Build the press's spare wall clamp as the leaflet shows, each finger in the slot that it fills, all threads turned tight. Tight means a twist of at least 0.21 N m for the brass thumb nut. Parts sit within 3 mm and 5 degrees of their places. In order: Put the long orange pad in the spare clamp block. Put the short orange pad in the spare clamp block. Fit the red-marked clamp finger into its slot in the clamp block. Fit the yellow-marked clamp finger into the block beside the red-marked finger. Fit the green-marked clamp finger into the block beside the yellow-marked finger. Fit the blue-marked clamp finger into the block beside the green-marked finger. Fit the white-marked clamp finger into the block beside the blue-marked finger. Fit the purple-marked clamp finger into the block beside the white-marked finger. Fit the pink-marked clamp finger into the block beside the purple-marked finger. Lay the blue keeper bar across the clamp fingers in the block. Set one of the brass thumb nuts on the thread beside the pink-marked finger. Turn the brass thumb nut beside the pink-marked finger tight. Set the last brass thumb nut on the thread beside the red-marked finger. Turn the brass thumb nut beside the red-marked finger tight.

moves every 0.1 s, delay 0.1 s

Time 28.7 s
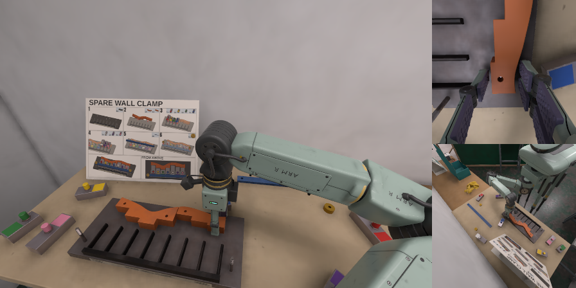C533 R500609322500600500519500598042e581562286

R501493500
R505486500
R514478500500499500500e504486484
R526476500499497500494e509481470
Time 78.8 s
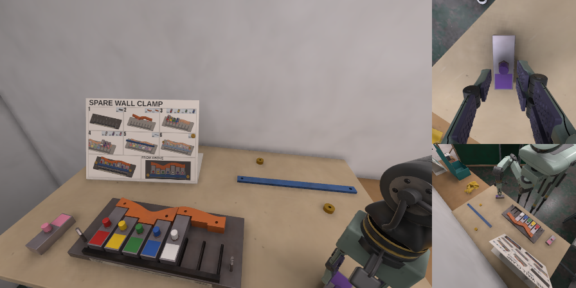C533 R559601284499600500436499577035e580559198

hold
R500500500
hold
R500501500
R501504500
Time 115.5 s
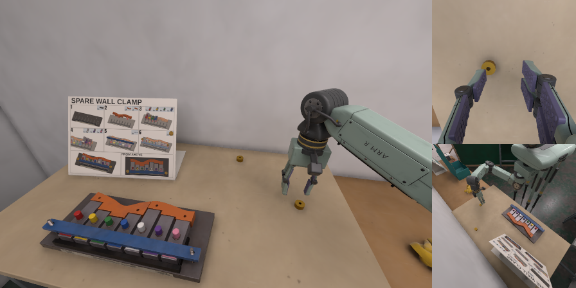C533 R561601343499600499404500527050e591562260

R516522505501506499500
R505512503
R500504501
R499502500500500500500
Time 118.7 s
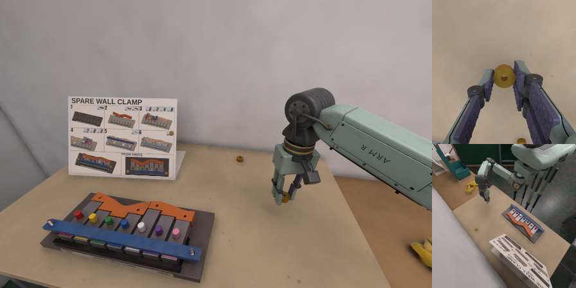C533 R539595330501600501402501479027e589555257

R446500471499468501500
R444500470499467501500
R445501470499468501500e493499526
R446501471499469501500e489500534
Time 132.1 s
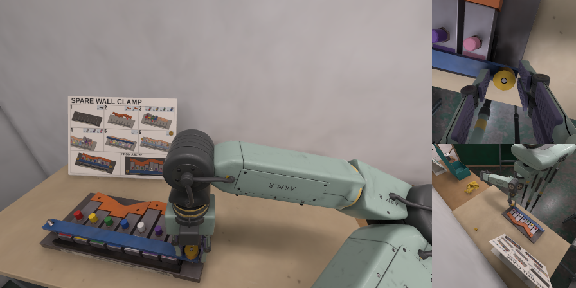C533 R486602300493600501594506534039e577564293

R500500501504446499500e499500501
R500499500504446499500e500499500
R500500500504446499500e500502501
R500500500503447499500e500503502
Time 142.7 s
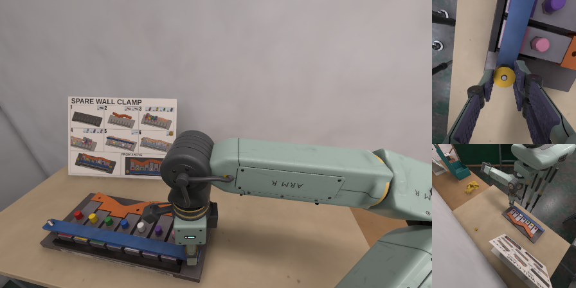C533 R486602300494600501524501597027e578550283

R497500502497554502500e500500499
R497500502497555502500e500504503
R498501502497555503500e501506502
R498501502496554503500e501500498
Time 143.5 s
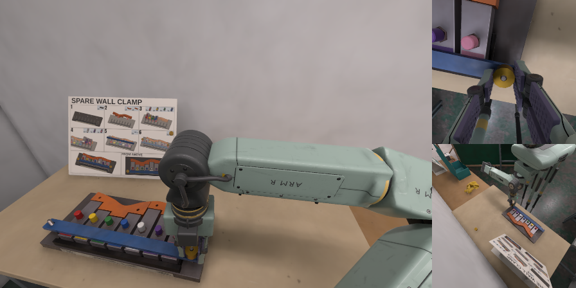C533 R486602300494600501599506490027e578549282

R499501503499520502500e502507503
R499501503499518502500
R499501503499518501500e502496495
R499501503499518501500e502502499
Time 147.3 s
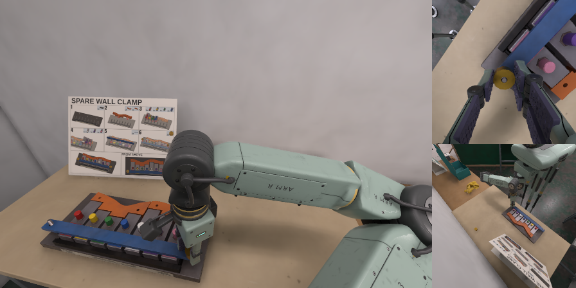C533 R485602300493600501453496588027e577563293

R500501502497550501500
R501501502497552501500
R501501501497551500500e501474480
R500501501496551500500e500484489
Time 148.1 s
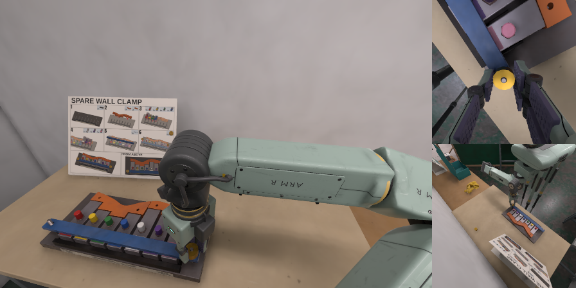C533 R485602300493600502544502590027e578550283

hold
hold
R500501500500501500513
hold
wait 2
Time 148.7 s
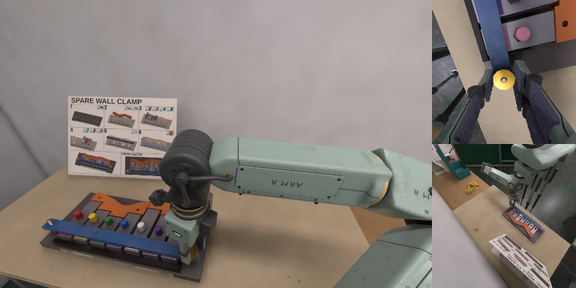C533 R485602300493600501540502592027e578550283

hold
hold
hold
hold
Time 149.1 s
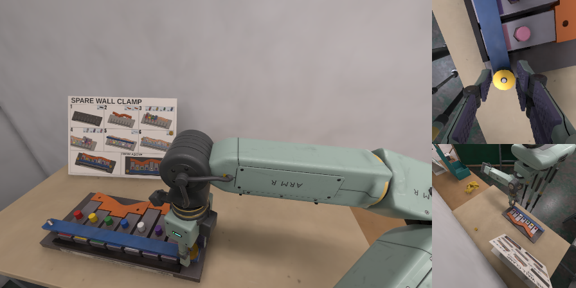C533 R485602300493600501540502592040e578550283

R500499500500500499500
R501499500499500496500e494496508
R501500501498500494500e490496514
hold
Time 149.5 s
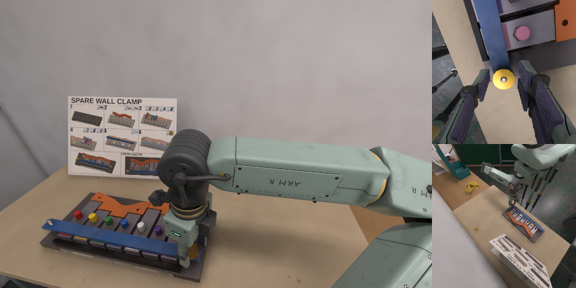C533 R486602300498600500540501592040e576549286

hold
R500500499500500499460
hold
R500500500
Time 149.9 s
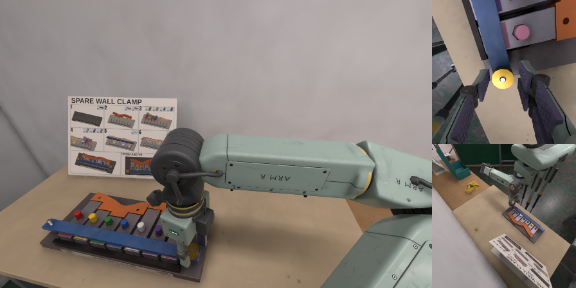C533 R486602300500600500540500592039e575548287

hold
hold
hold
hold
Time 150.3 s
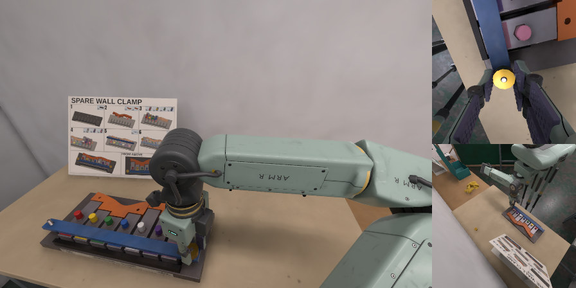C533 R486602300500600499540501592027e575548287

hold
R501500501500522500500e501502500
R501500501500544500500e501505502
R500500501500552500500e501504502
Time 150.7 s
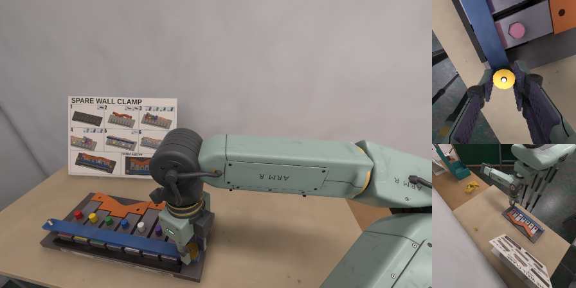C533 R486602300500600499567501574027e575549287

R500500501500552500500e500498499
R500500501500553500500e500496497
R500500501500552500500e500500500
R500500501500552500500e500504503
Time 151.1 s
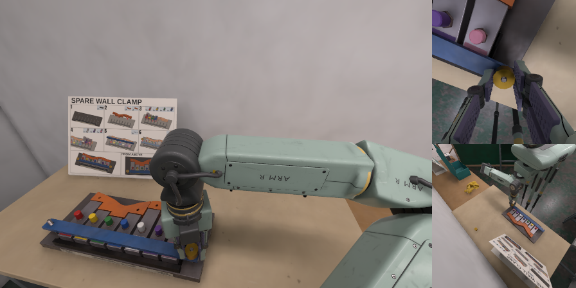C533 R486602300499600500600501507027e575549287

R500500501500553500500e500503502
R500500501500553500500e500498499
R500500501499553500500e500496497
R500500501499553500500e500495496
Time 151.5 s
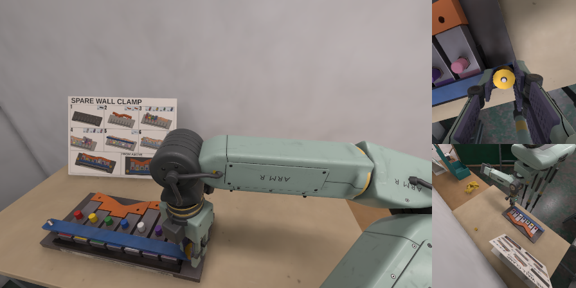C533 R486602300499600499568500427027e575548287

R500500501500549500500e499492494
R500500501500531500500
hold
hold
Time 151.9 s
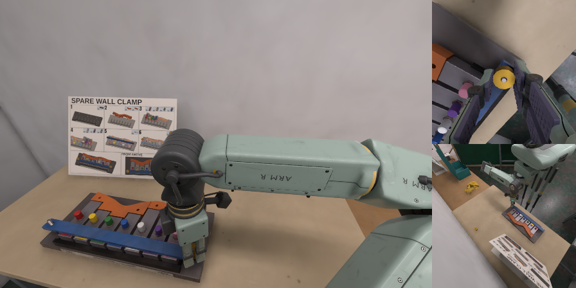C533 R486602300499600499537500407027e575546285

hold
R500500500
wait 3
R500500500500500500513
hold
hold
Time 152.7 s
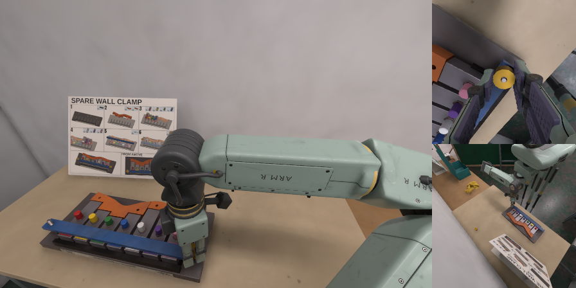C533 R486602300499600499537500407028e575546284

hold
hold
hold
R500498500
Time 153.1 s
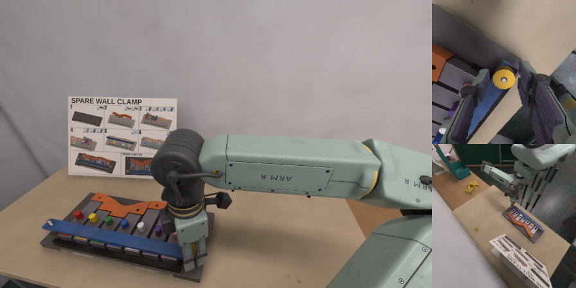C533 R486602300499600499537500407040e575546284

R500492500
R500487502
R501484504500499499500
R503485511500494500510
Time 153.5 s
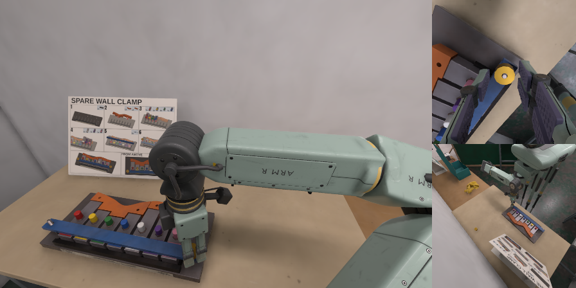C533 R486596301500600499539500408040e575544284

R509492524500486500500
R515498537500478500500e504526515
R518501548500471500500
R520501555501467500500e501520512
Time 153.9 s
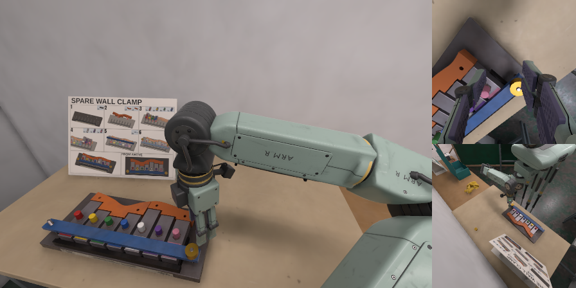C533 R492595319499600499569500428050e576554289

R522501558501465499500e498507507
R522500557501465499500e496500506
R522500559501464500500e494501510
R523500559502464500500e492499511
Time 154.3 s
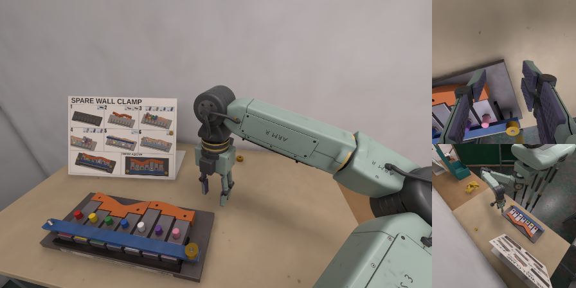C533 R501595340499600498594500465050e574556293

R523500559502464500500e490503515
R523500559502465499500e486502518
R522501559502465499500e483497518
R522500558502465500500
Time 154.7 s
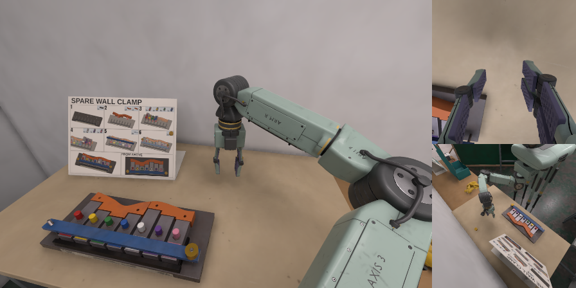C533 R510595366500600498598501517050e568556301

R522499557502465500500
R522503558502465499500
R521508558502465499500
R519516553502468499500
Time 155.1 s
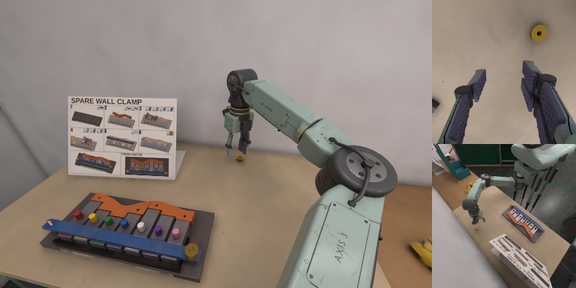C533 R519596390499600499577501564050e557560312

R516525543502474499500
R512528530502482499500
R506521516501491499500
R501511507501497500500
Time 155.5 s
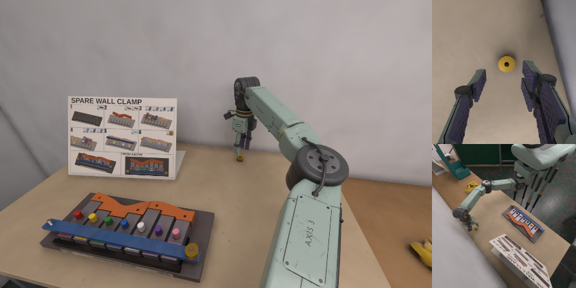C533 R524607403500600499556501583050e549565319

hold
hold
R500500500501500499500
hold
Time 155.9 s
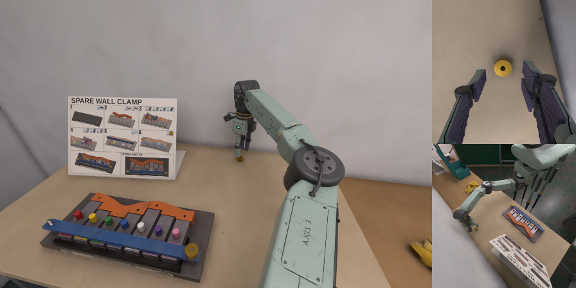C533 R524607404500600500556500583050e549565319

hold
R500503499
R499507499
R499514499
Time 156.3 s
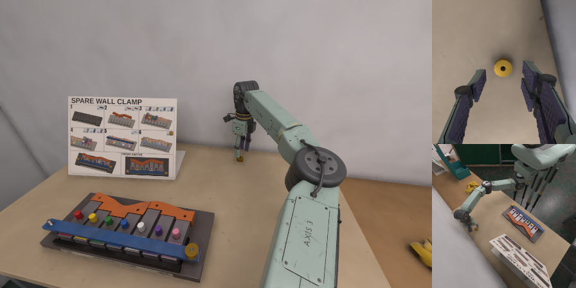C533 R524609404500600500556499583050e550566319

R499520500
R500518500499500501500
R500511500
R500505500
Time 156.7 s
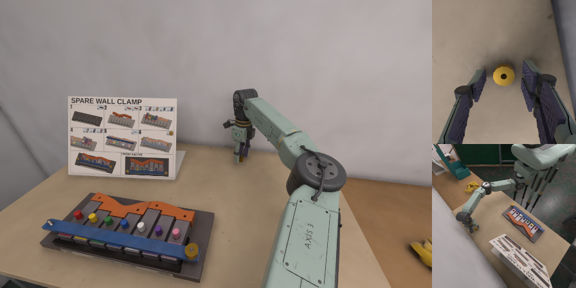C533 R524616403500600499556501583050e551569319

R500502500500500500460
R500501500500500500460
R500500500500500500460
hold
R500500500
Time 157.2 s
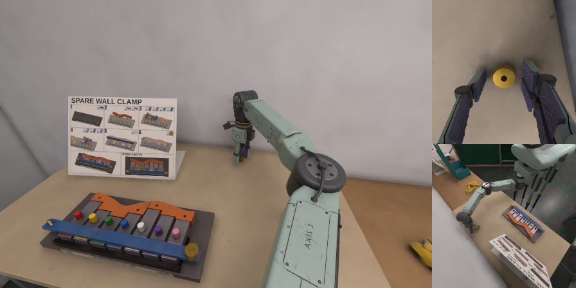C533 R524616404500600499556501583050e551570319

hold
hold
R500500500500500500460
R500500500500500500464
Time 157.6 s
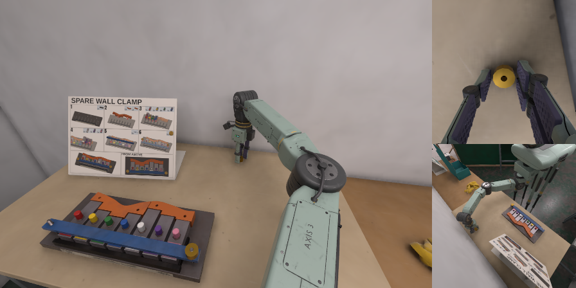C533 R524616404500600499556501583028e551570319

hold
hold
hold
R500499500
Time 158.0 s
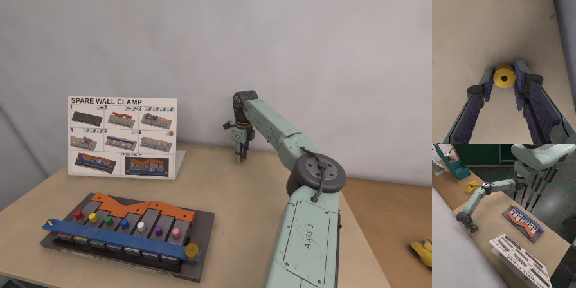C533 R524616404500600499556501583028e551570319

R500495500
R499488499500499500500
R492473495500494500500
R484460490500487500500
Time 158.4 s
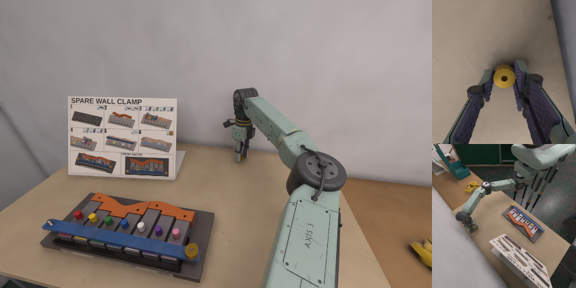C533 R522608402499600500550501586027e550567318

R472456482501478500500
R462463475500470500500
R455475471500465500500e499482495
R453488469499463500500e499486496
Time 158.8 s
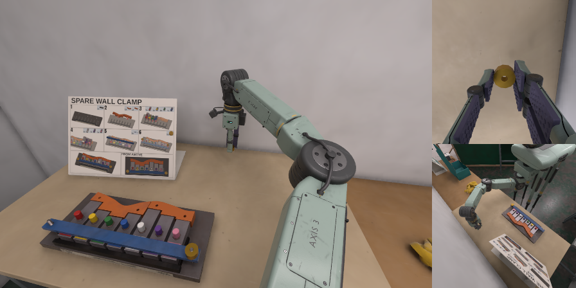C533 R508595393500600501514499599027e550558316

R453497469499462500500e498494499
R453501470499463500500
R452501469499462500500
R452500469499462501500
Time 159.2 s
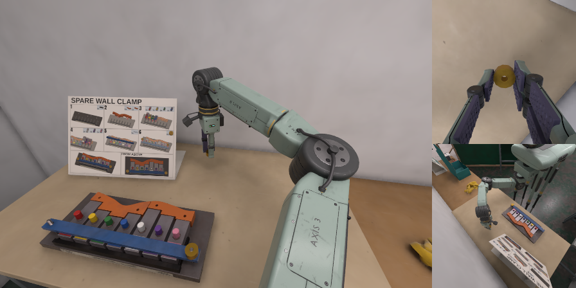C533 R485594378500600501452500588027e548557317

R452500469499462501500
R453501470499463500500
R453501470500463500500e481492507
R453500470500463500500e479489506
